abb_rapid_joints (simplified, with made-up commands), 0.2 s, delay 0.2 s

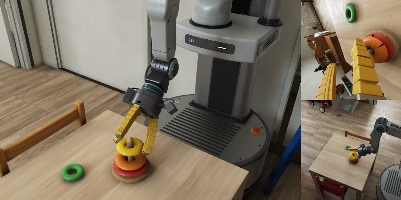R joints -5 73 112 -60 90, 599 49 556, 81 7 -58, -58 -5 -82, 81. Torso joints 303. Camera 1059 462 1067, -69 -50 -52, -59 81 0
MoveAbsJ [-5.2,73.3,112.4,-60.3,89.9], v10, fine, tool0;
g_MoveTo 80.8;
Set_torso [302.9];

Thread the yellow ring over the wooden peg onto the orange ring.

MoveAbsJ [-5.2,78.2,108.5,-61.3,89.9], v100, fine, tool0;
g_MoveTo 65.6;
